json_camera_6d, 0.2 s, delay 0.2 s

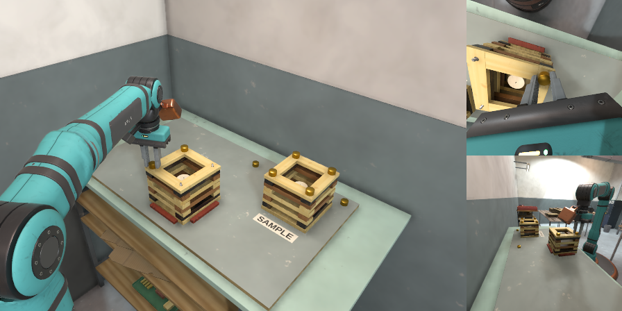R -239 21 1066, -2 83 56, -98 -14 16, 23. Base. Camera 789, 2 -82 -57
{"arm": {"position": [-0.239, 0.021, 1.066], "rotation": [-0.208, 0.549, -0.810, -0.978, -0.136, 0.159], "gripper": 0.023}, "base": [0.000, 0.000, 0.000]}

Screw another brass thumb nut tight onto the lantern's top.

{"arm": {"position": [-0.239, 0.021, 1.066], "rotation": [-0.240, 0.542, -0.805, -0.970, -0.154, 0.186], "gripper": 0.038}, "base": [0.000, 0.000, 0.000]}
